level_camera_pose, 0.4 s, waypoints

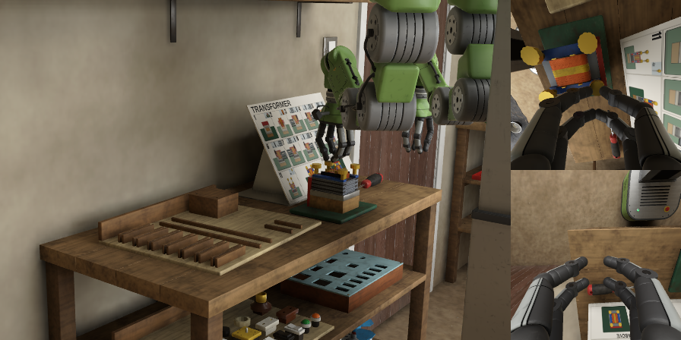R 489 401 2096, 0 100 0, -59 0 -81, 22, tips 18 -19 147, 18 19 147, -18 19 147, -18 -19 146. L 225 397 1924, 1 100 0, -65 0 76, 9, tips 20 12 146, 18 -13 146, -18 -5 143, -18 5 143. Base. Camera 536, 0 22 97, 100 -2 0
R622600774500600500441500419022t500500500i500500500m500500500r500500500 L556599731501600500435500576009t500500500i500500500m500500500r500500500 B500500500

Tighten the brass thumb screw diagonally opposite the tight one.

R622600774500600500441500419023t500499500r500500501 L557600729501600500473500596000t499475486i500537476m500529480r500472481
